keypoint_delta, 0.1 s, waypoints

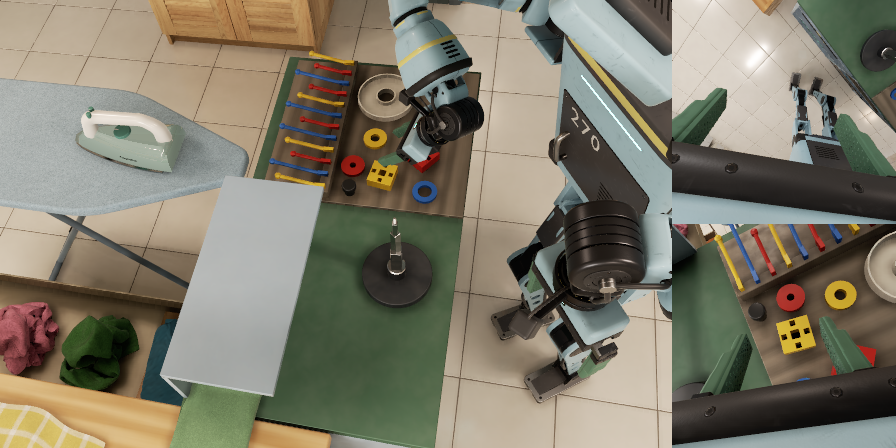R 6 1164 847, -60 75 28, 42 0 91, 70. L 200 804 301, 0 100 0, -37 0 93, 110. Base. Camera 1323, -8 87 49, 100 10 0

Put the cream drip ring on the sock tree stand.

R470534551521493614599491542 L501499500500501500500501500 B500500500
